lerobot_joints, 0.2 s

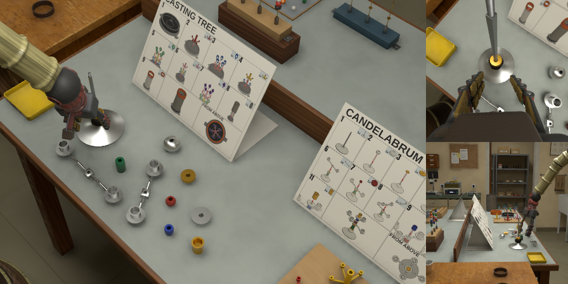R joints 23 11 43 93 43 32 -107, 577 -125 96, 27 28 -92, 74 -68 1, 66. Torso joints 244. Camera 200 -1184 1382, 37 50 -78, 81 -58 1
{"j1.pos": 23.3, "j2.pos": 10.9, "j3.pos": 42.5, "j4.pos": 93.0, "j5.pos": 42.9, "j6.pos": 32.4, "j7.pos": -107.2, "grip.pos": 50, "t1.pos": 244.2}

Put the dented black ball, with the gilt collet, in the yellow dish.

{"j1.pos": 20.5, "j2.pos": 13.4, "j3.pos": 43.3, "j4.pos": 90.8, "j5.pos": 44.7, "j6.pos": 30.6, "j7.pos": -106.5, "grip.pos": 50, "t1.pos": 244.2}
